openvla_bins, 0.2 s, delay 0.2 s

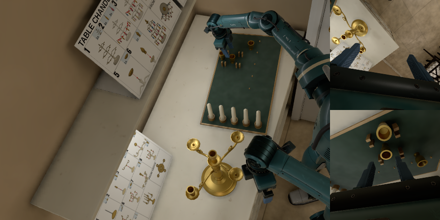R 323 -298 1870, 44 53 72, 39 -84 37, 48. L 267 197 1049, 21 48 85, 22 83 -52, 110. Base. Camera 1626, -21 -48 -85

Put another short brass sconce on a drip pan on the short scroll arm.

128 128 128 128 128 128 110 128 128 128 128 128 128 255 128 128 128
